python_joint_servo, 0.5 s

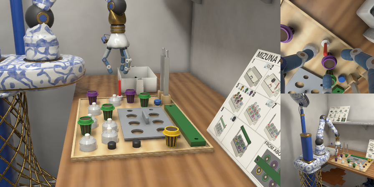R joints -23 22 -43 134 30 32 -51, 372 -89 141, 2 0 -100, 99 12 2, 55, tips 0 -35 146, 31 18 146, -31 18 146. Torso joints 585. Base. Camera 278 -1319 394, 14 95 -28, 99 -15 0
arm.servo_j([-0.399, 0.387, -0.758, 2.341, 0.522, 0.559, -0.889])
arm.gripper.move(0.055)
arm.move_thumb(0.000, -0.035, 0.146)
arm.move_index(0.031, 0.018, 0.146)
arm.move_middle(-0.031, 0.018, 0.146)
torso.move(0.585)
base.move(0.000, 0.000, 0.000)

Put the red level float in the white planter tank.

arm.servo_j([-0.371, 0.405, -0.739, 2.345, 0.543, 0.539, -0.917])
arm.move_thumb(0.000, -0.035, 0.147)
arm.move_middle(-0.031, 0.018, 0.147)
